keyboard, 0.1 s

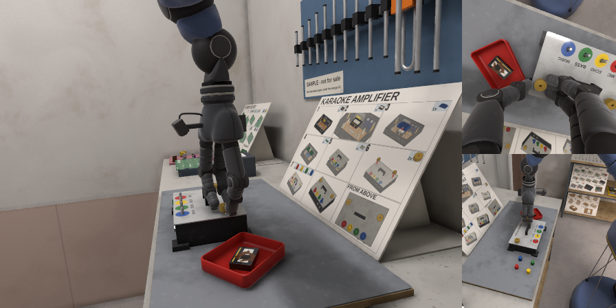R -22 165 507, 0 100 0, -43 -1 90, 22, tips 0 -23 176, 15 21 177, -15 22 178. Base. Camera 252, -1 16 99, 100 7 0

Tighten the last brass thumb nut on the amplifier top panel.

> d1 r1 q10
